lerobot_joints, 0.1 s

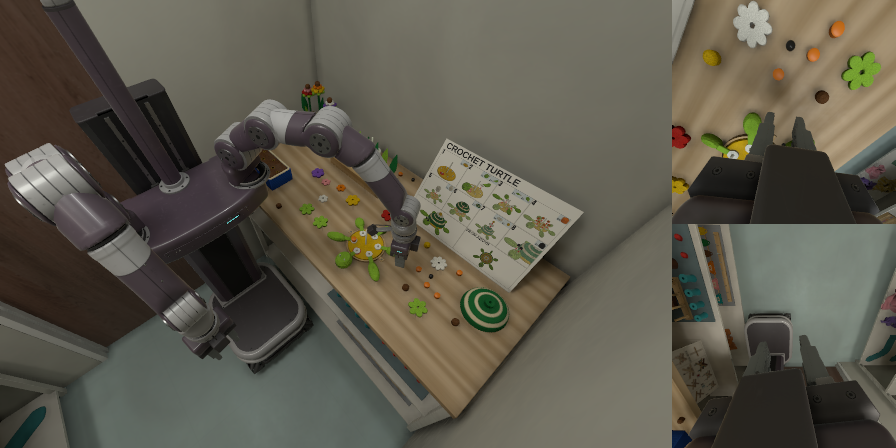R joints -10 13 45 92 0 29 0, 415 -124 123, 1 0 -100, 18 -98 0, 44. L joints 26 52 19 69 0 36 1, 519 411 66, 8 4 -100, 45 -89 0, 28. Torso joints 752. Base. Camera 778 -29 876, -49 37 -79, 65 76 -4
{"right_j1.pos": -10.2, "right_j2.pos": 13.4, "right_j3.pos": 45.0, "right_j4.pos": 91.5, "right_j5.pos": 0.1, "right_j6.pos": 29.4, "right_j7.pos": -0.1, "right_grip.pos": 46, "left_j1.pos": 25.7, "left_j2.pos": 51.9, "left_j3.pos": 18.9, "left_j4.pos": 68.7, "left_j5.pos": -0.2, "left_j6.pos": 35.6, "left_j7.pos": 1.4, "left_grip.pos": 30, "t1.pos": 752.0, "forward.pos": 0.0, "left.pos": 0.0, "turn_left.pos": 0.0}

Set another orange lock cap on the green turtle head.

{"right_j1.pos": -10.2, "right_j2.pos": 13.5, "right_j3.pos": 44.9, "right_j4.pos": 91.5, "right_j5.pos": 0.1, "right_j6.pos": 29.5, "right_j7.pos": 0.0, "right_grip.pos": 46, "left_j1.pos": 27.4, "left_j2.pos": 59.1, "left_j3.pos": 14.8, "left_j4.pos": 60.0, "left_j5.pos": -0.1, "left_j6.pos": 39.9, "left_j7.pos": 1.6, "left_grip.pos": 30, "t1.pos": 752.0, "forward.pos": 0.0, "left.pos": 0.1, "turn_left.pos": 0.0}
